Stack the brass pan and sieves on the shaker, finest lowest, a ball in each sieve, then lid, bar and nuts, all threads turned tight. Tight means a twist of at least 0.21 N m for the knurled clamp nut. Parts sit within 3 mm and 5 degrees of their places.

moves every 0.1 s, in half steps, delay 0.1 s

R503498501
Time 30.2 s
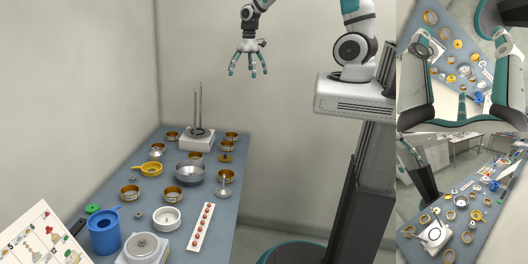C524 R554567578500600500460500408158t500410647i585472647m553573647r447573647l415472647e613447518

R501504497500502500500t500504500i496501500m498497500r502497500l504501500
R499512491500506500500t500507500i493502500m496494500r504494500l507502500
R496528482500514500500t500510500i491503500m494492500r506492500l509503500
R489544471500522500500t500510500i490503500m494491500r506491500l510503500
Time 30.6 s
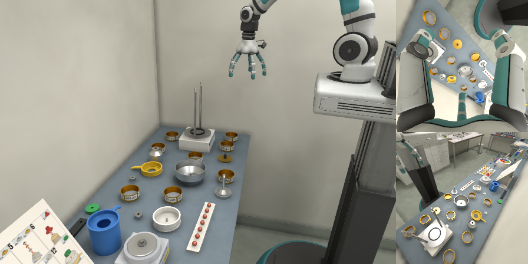C524 R554569577500600500457500410153t500415647i580474647m550568647r450568647l420474647e612447519

R485558464500530500500t500509500i490504500m494491500r506491500l510504500
R482568459501534502500t500507500i490504500m494491500r506491500l510504500
R482574455501536502500t500505500i490504500m493491500r507491500l510504500
R482576452500536500500t500505500i490503500m493491500r507491500l510503500
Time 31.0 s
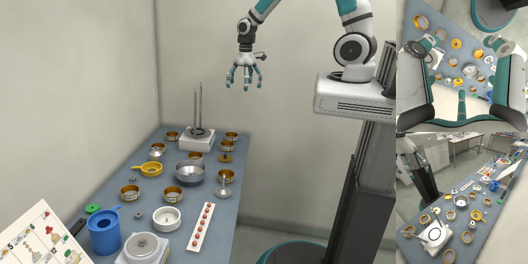C524 R550582569500600500438500422129t500426647i568478647m542558647r458558647l432478647e607449521

R482574455498538501500t500506500i490503500m494492500r506492500l510503500
R482574455498538501500t500507500i496501500m498497500r502497500l504501500
R482574455501536502500t500508500i496501500m497497500r503497500l504501500
R482574455501536502500i500500499m500500499r500500499l500500499
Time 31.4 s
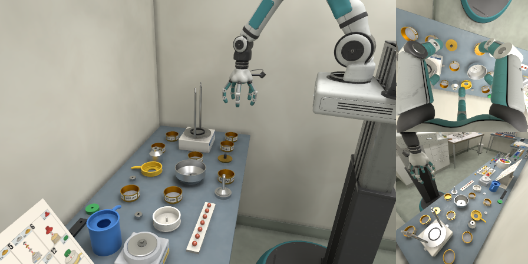C524 R545599559501600500419500442111t500434647i559481647m537550647r463550647l441481647e597454524

R482574455501538502500t500505500i486504499m491488499r509488499l514504499
R482574455500538500500t500498500i499500500m500499500r500499500l501500500
R482574455498536501500t500501499i499500500m500500501r500500501l501500500
R480574456499536503500t500504500i497501500m499498500r501498500l503501500
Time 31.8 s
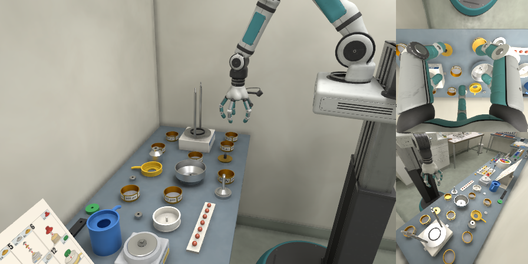C524 R540618548501600500405501470102t500437647i554482647m533546647r466546647l446482647e581465526

R482574455501538502500t500504500i502499500m501502500r499502500l498499500
R482576455500538500500t500502500
R482578455498536501500i504499500m502503500r498503500l496499500
R483584457499536503500
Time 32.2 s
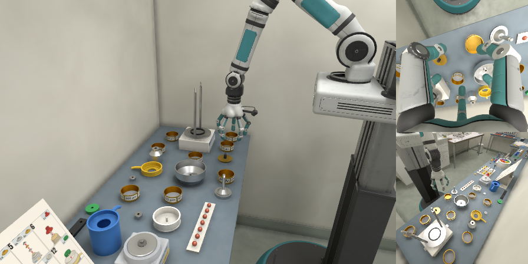C524 R535635538501600500400501498101t500441647i555482647m534547647r466547647l445482647e568477525

R482590459501534502500
R483594461500532500500
R488592470498526501500
R495584480499518503500
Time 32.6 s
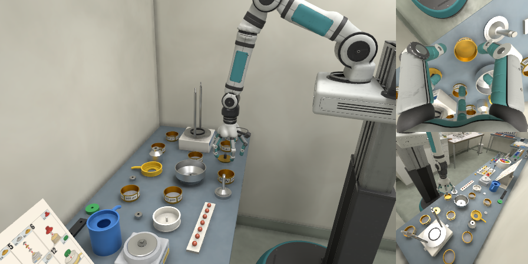C524 R531655530501600500402501521102t500441647i556482647m534548647r465548647l444482647e556494522

R498564489501510502500
R501542497
R500522500
R503506501
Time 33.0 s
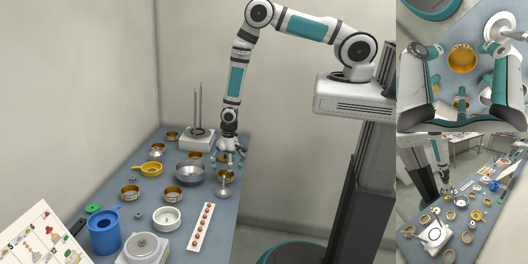C524 R531666529501600501403500525102t500441647i556482647m534548647r465548647l444482647e552503522

hold
hold
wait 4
R504496502
hold
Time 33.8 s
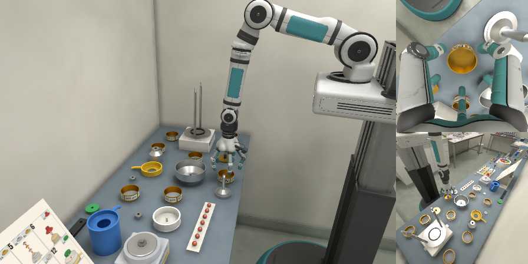C524 R531666528500600500403500525102t500441647i556482647m534548647r465548647l444482647e552504522

hold
R503500501
R503510501t500504500i496501500m498497500r502497500l504501500
R501524502498500501500t500505500i495501500m497496500r503496500l505502500
R501542502t500505500
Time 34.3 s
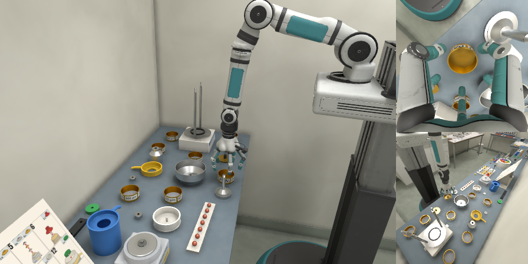C524 R531667529500600500403500525101t500441647i556482647m534547647r466547647l444482647e552504522

R501554502t500505500i495502500m497496500r503496500l505502500
R501548502t500505500i495502500m497496500r503496500l505501500
R501532502t500505500i495502500m497496500r503496500l505501500
R503514501t500505500i495502500m497496500r503496500l505501500
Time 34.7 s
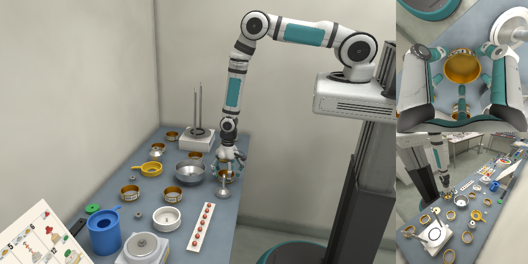C524 R531677529500600500403500525089t500448647i550484647m531543647r469543647l450484647e549514523

Rt500505500i495502500m497496500r503496500l505502500
Rt500505500i495502500m497496500r503496500l505502500
Rt500505500i495501500m497496500r503496500l505502500
Rt500505500i499500500m499499500r503495500l505502500
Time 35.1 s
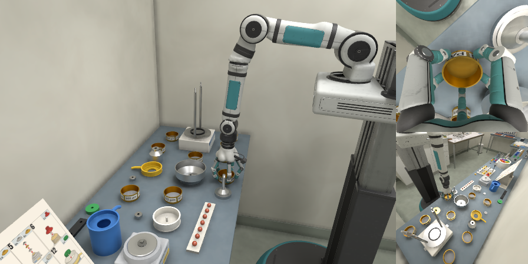C524 R531679529500600500403500525078t500454647i545486647m528539647r472538647l455485647e549516524

Rt500502499i497501499m498497499r502497499l503501499
Rt500506499i491503498m494491498r506492498l509503498
Rt500510497i484505496m490486496r509487496l514504496
Rt500512496i483506495m490485495r510486495l515505495
hold
R501496502t500511497l515505496
R501488502
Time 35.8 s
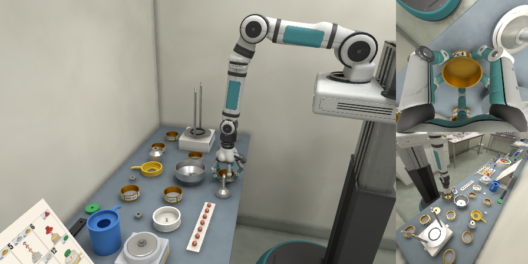C524 R531679529500600500403500525074t500456646i543486646m526537647r474536647l458486646e549516524

R503474501
R503452501
R503430501
R503412501
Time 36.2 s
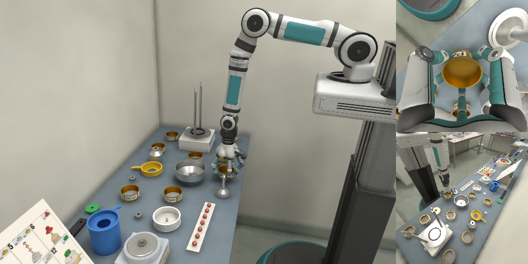C524 R531672529500600500403500525074t500455646i543486646m526537647r474536647l458486646e550511523

R503404501
R503408501
R503422501
R503446501
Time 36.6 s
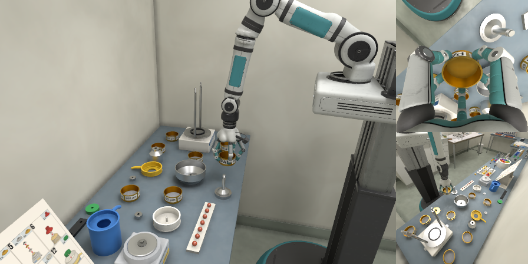C524 R531653529500600500403500525074t500455646i543486646m526537647r474536647l458486646e556493522

R503468501
R501484502
hold
hold
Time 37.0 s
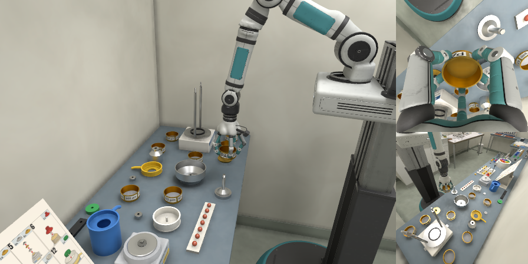C524 R531647529500600500403500525074t500455646i543486646m526537647r474536647l458486646e559486520

hold
B502500500
B507499500
B515498500
B524497500
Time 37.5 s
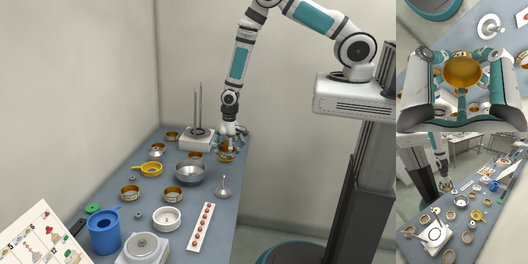C524 R530646529500600500403500525074t500455646i543486646m526537647r474536647l458486646e558486521

B531496500
B537494501
B541494501
B545494500
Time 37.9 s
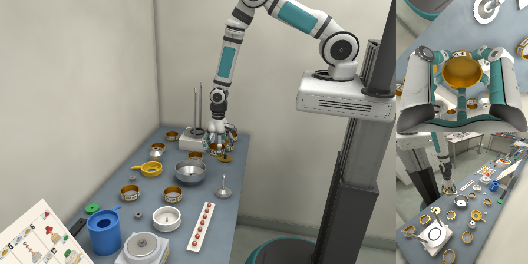C524 R517647537500600500403500525074t500455646i543486646m526537647r474536647l458486646e547486528

B547493500
B548493500
B548493501
B546494501
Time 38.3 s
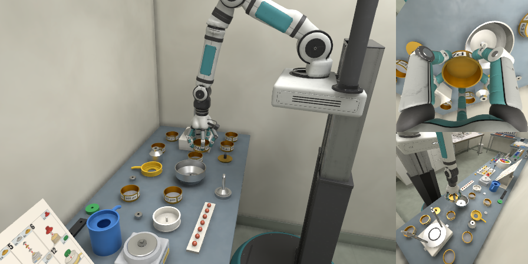C524 R499647548500600500403500525074t500455646i543486646m526537647r474536647l458486646e530486538

Ri485506496m492485496r510488496l515504496 B543494500
B538495500
B532496500
B525497500
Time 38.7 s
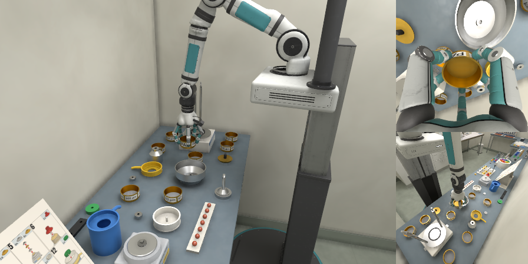C524 R484647557500600500403500525074t500455646i543486646m527537647r474536647l458486646e514486548

B518497500
B510498500
hold
hold
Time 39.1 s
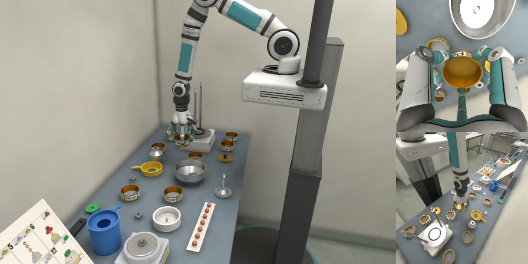C524 R478647561500600500403500525074t500455646i543486646m527537647r474536647l458486646e507486552

hold
hold
hold
hold
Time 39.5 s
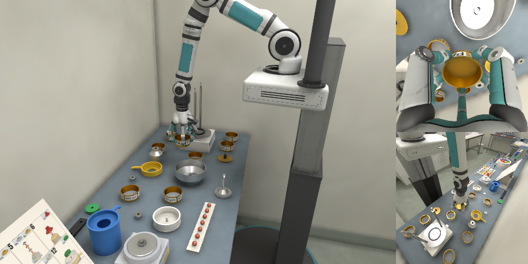C524 R478647560500600500403500525074t500455646i543486646m527537647r474536647l458486646e507486552

hold
hold
R511496507
R525494518
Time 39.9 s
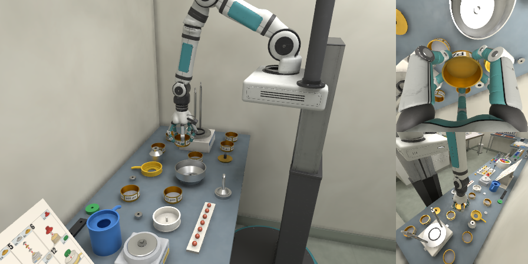C524 R479647560500600500403500525074t500455646i543486646m527537647r474536647l458486646e507486552

R546488533
R563484546
R577482556
R583480564
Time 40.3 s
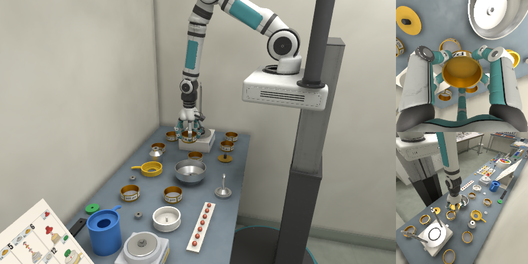C524 R491644570500600500403500525074t500455646i543486646m527537647r474536647l458486646e513482561

R587482566
R588484568
R585488570
R583494571
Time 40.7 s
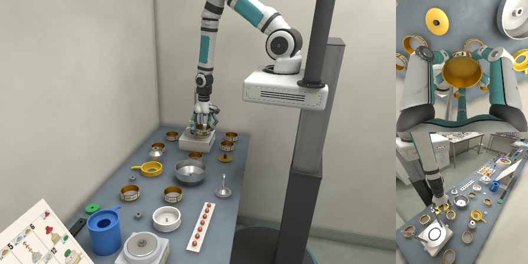C524 R509641585500600500403500525074t500455646i543486646m527537647r474536647l458486646e524478574

R581502575
R575510576
R563522576
R548532571
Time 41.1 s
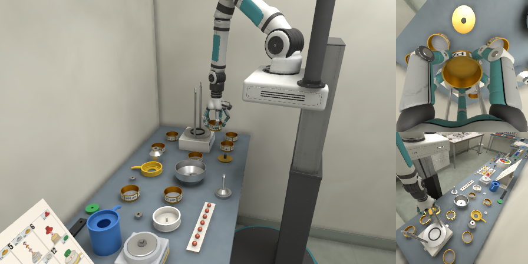C524 R525643601500600499403500525074t500455646i543486646m527537647r474536647l458486646e536480588

R526538569
R504538563i485507495m491486495
R474530553
R449518543
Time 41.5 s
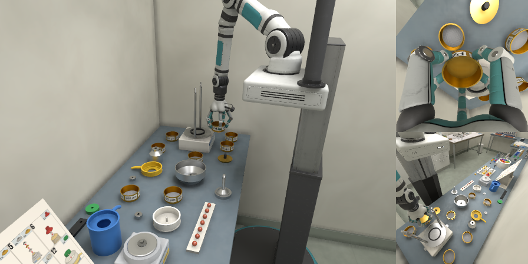C524 R527651613500600499403500525074t500455646i543486646m527537647r474536647l458486646e539487595

R430508531
R419504524
R416500520
R423500519
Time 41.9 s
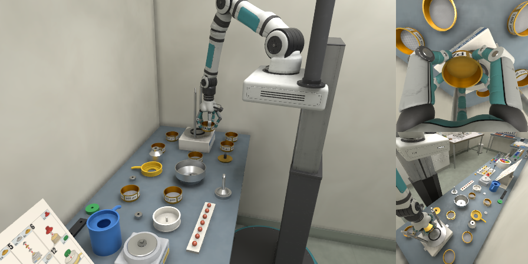C524 R511653620500600499403500525074t500455646i543486646m527537646r474536647l458486646e532493595

R443498514
R466498506
R486498504
hold
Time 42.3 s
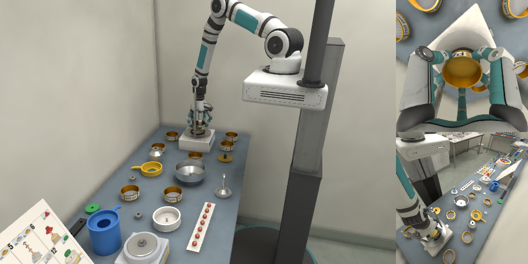C524 R500653623500600500403500525074t500455646i543486646m527537646r474536647l458486646e527497592

hold
R502496499
hold
hold
hold
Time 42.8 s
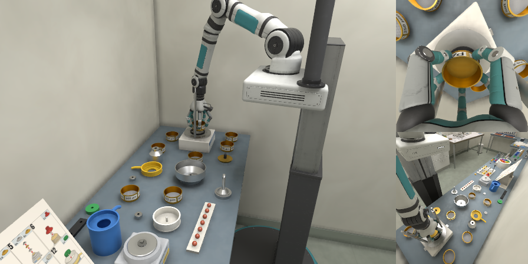C524 R500653623500600500403500525074t500455646i543486646m527537646r474536647l458486646e527497592

hold
R502498499
hold
R501498497
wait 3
R500504500
R497512502
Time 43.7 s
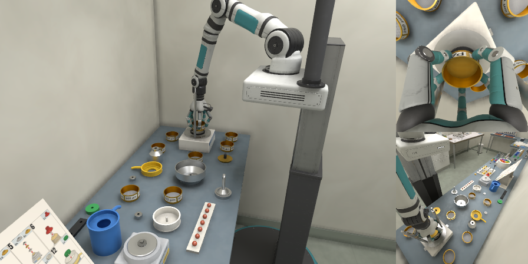C524 R500653623500600500403500525074t500455646i543486646m527537646r474536647l458486646e527497592

R497516502500502500500
R498518501
R500514500
R499510498
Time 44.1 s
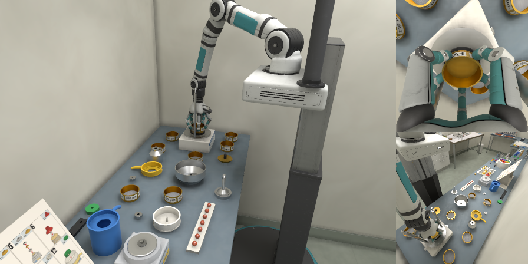C524 R499658624500600500403500526074t500456646i543486646m527537646r474536647l458486646e526501593

hold
R502500499m492485495l514504496
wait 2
Rt500508498i489505497m494489497r507490497l511503498
R502496499t500503499i496502499m498496499r502497499l504501499
Rt500499500i501500500m500501500r500501500l499500500
hold
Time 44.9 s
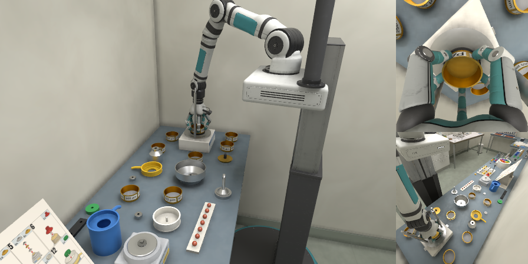C524 R499658624500600500403500526075t500455646i544486646m527537646r473537647l457486646e525502593

Rt500499500m501500500r500501500l499500500
R502496499t500499500i501500500m501500500
R502490499t500497500i503499500m502502500r498502500l497499500
R502482499t500495500i505498500m503504500r496505500l495498500
R502472499
